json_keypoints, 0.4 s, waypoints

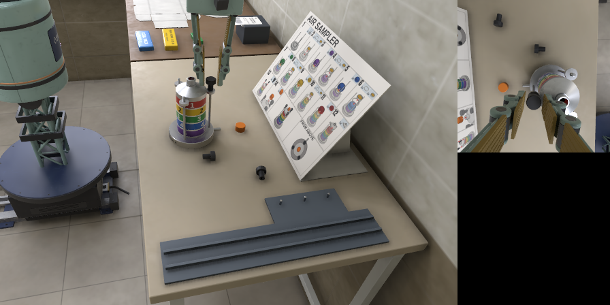R 599 -588 188, 0 0 -100, -99 16 0, 32. Base. Camera 430 -1359 632, 22 72 -66, 97 -23 7
{"arm": {"points": [599.4, -587.9, 308.1, 624.6, -592.0, 188.0, 573.2, -583.4, 188.2]}, "base": [0.0, 0.0, 0.000]}

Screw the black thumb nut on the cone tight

{"arm": {"points": [599.5, -587.6, 308.1, 621.7, -575.0, 188.0, 576.1, -600.3, 188.3]}, "base": [-0.1, -0.1, 0.000]}
